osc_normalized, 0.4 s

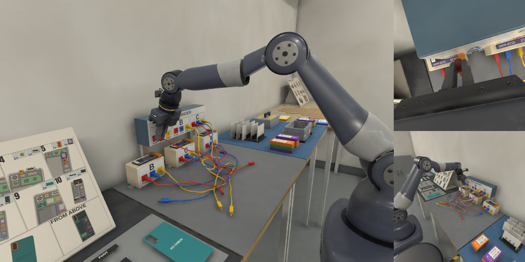R 727 123 168, 42 0 -91, 0 -100 0, 12. Base. Camera 141 654 410, 59 -76 -28, -80 -60 -4

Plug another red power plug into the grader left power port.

[0.106, -0.002, 0.006, 0.000, 0.000, 0.000, 1.00, -0.003, 0.000, 0.001]
